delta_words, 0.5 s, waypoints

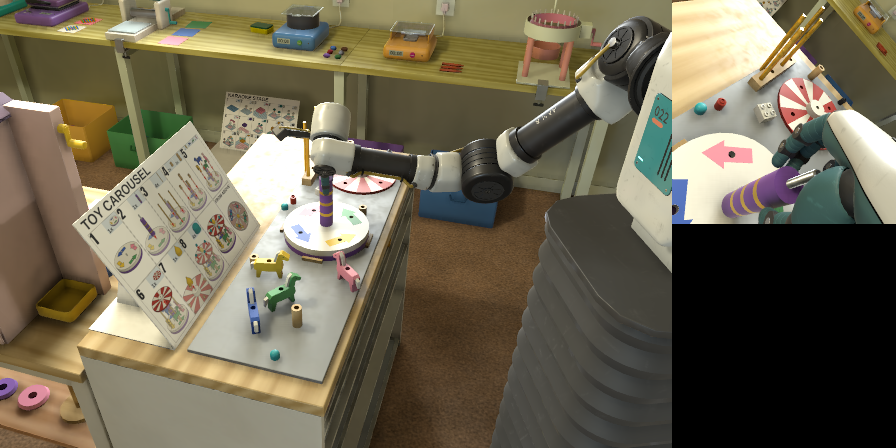R -21 700 1142, 0 100 0, 3 0 100, 36, tips 15 21 125, 24 72 126, 6 72 125, -10 40 66, -21 39 59. Base. Camera 1652, 0 58 81, 100 0 0

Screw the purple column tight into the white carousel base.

R left 1 near 2 ccw 30t500500500i500500500m500501500r500500500l500500500 B500500500
